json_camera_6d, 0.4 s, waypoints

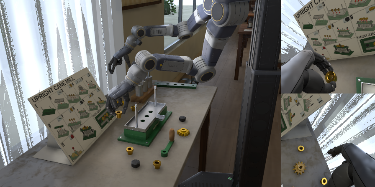R -109 -131 1482, 3 93 38, -96 14 -25, 96, tips 15 -12 123, 23 104 125, 7 106 126, -10 40 66, -21 39 59. L -89 73 1059, 3 93 37, 99 -9 15, 21, tips 16 -28 124, 24 -65 125, 6 -64 125, -10 -41 57, -22 -41 52. Base. Camera 622, -3 -93 -37
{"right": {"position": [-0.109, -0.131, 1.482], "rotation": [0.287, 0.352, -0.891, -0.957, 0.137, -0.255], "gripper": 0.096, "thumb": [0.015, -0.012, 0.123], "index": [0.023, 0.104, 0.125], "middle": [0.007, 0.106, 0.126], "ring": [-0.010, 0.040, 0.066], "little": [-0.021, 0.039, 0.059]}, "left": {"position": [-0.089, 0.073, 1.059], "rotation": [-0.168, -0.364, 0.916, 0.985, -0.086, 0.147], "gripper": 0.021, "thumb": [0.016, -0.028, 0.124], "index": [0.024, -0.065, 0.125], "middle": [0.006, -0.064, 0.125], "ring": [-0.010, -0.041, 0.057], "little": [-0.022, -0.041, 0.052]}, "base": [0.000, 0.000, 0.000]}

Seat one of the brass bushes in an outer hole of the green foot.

{"right": {"position": [-0.109, -0.131, 1.483], "rotation": [0.287, 0.352, -0.891, -0.957, 0.137, -0.255], "gripper": 0.096, "thumb": [0.015, -0.012, 0.123], "index": [0.024, 0.106, 0.125], "middle": [0.007, 0.106, 0.126], "ring": [-0.010, 0.040, 0.066], "little": [-0.021, 0.040, 0.059]}, "left": {"position": [-0.031, 0.004, 1.096], "rotation": [-0.374, -0.333, 0.865, 0.927, -0.170, 0.335], "gripper": 0.007, "thumb": [0.017, -0.046, 0.119], "index": [0.022, -0.055, 0.122], "middle": [0.006, -0.055, 0.122], "ring": [-0.011, -0.042, 0.057], "little": [-0.022, -0.042, 0.051]}, "base": [0.000, 0.000, 0.000]}
